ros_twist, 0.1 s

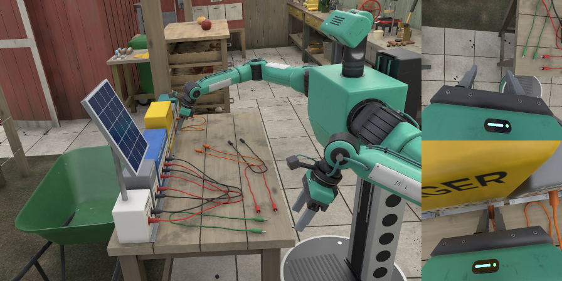R 676 -507 908, 41 -6 -91, -13 -99 0, 13. L 396 448 1034, 41 -10 -91, -25 -97 0, 66. Base. Camera 661 1137 1610, -8 -90 -44, -99 12 -8

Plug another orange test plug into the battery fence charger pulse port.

right_twist: {linear: {x: 0.032, y: -0.005, z: 0.001}, angular: {x: 0.02, y: -0.03, z: -0.03}}
right_gripper: {position: 0.000}
left_twist: {linear: {x: 0.000, y: 0.000, z: 0.000}, angular: {x: 0.00, y: 0.00, z: 0.00}}
left_gripper: {position: 0.066}
cmd_vel: {linear: {x: 0.000, y: 0.000}, angular: {z: 0.00}}
